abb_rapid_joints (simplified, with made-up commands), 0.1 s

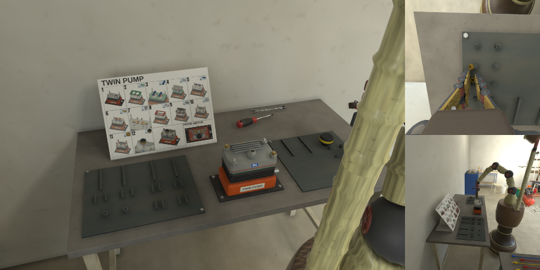R joints 29 24 33 83 0 40 140, 557 -293 826, 0 0 -100, -17 98 0, 12. Torso joints 175. Base. Camera -275 417 1582, 80 -12 -59, -15 -99 0
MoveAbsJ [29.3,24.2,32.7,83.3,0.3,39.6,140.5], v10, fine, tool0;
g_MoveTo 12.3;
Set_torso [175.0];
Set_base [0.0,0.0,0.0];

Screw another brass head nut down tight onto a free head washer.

MoveAbsJ [28.9,22.3,32.1,84.2,0.0,41.0,140.6], v100, fine, tool0;
g_MoveTo 9.0;
